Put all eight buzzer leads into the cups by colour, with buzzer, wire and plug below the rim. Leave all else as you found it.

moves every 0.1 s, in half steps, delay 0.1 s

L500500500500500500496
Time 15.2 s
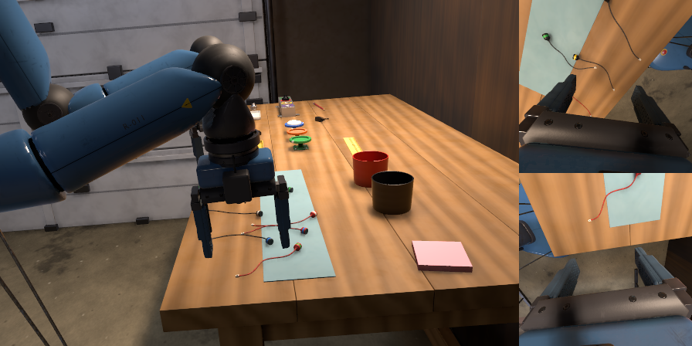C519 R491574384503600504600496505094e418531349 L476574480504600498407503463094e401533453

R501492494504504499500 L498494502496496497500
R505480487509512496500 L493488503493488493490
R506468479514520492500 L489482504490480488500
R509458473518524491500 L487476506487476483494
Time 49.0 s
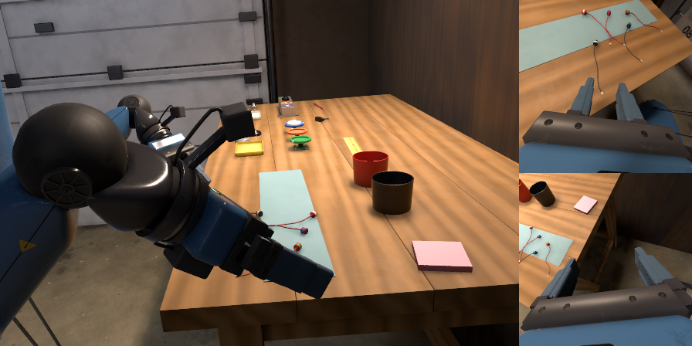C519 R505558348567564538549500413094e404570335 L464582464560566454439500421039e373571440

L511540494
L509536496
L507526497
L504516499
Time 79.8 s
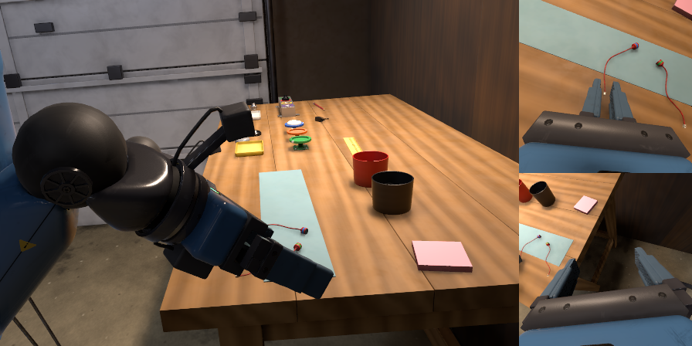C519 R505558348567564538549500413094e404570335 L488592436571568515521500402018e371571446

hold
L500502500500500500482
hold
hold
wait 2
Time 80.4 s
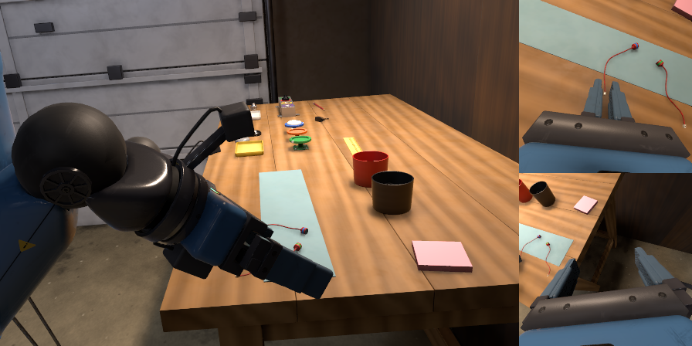C519 R505558348567564538549500413094e404570335 L488592436571568515521500402003e371571447

hold
hold
hold
L513488496498502498500
L530472492
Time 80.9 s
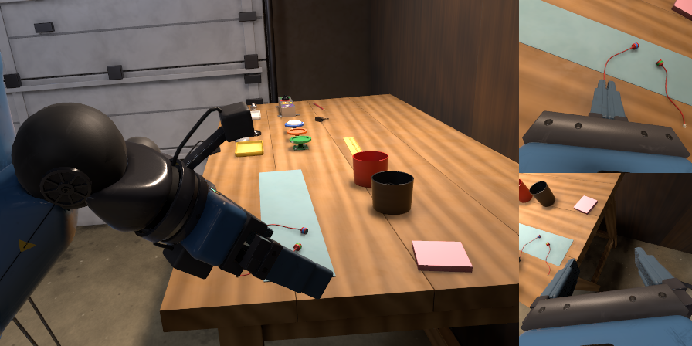C519 R505558348567564538549500413094e404570335 L488592436572568515521500402003e372571446

L554454486498502498500
L571442481497502495500
L580438479497502495500
L577436480498502498500
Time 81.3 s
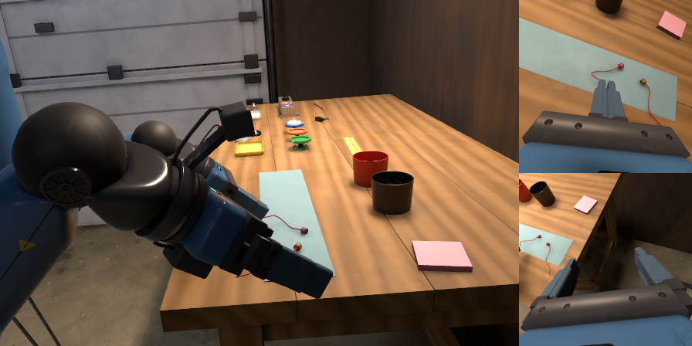C519 R505558348567564538549500413094e404570335 L501581433574566513519497402003e388571442

L560428483498502498500
L541424490499502496500
L523420498499500496500
L511418506497498495500
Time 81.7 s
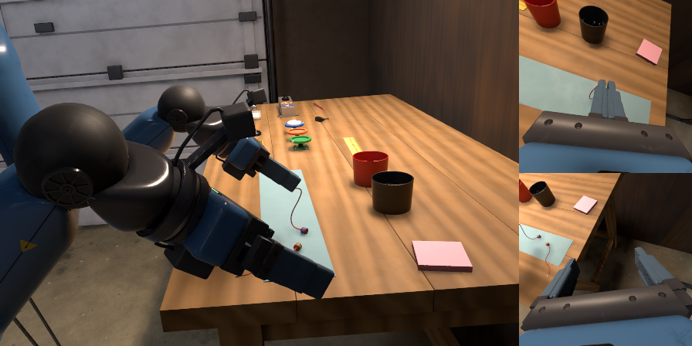C519 R505558348567564538549500413094e404570335 L513565429575565511518496402003e403568439

L513420517496496497500
L521424529498492498500
L531436541498490498500
L541450553499488496500
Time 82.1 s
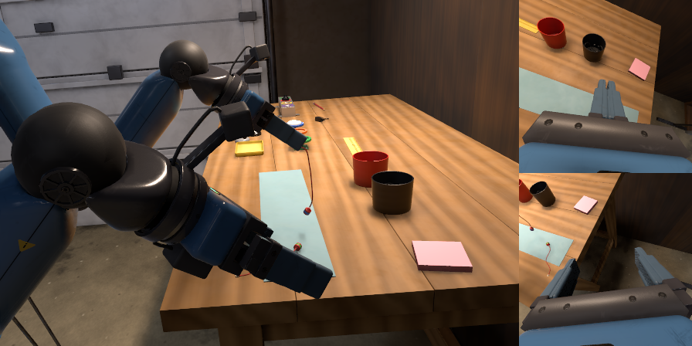C519 R505558348567564538549500413094e404570335 L517548434576563513522494403003e415563438

L549466564499486496500
L555478576499484496500
L558490581499484496500
L561498583499484496500
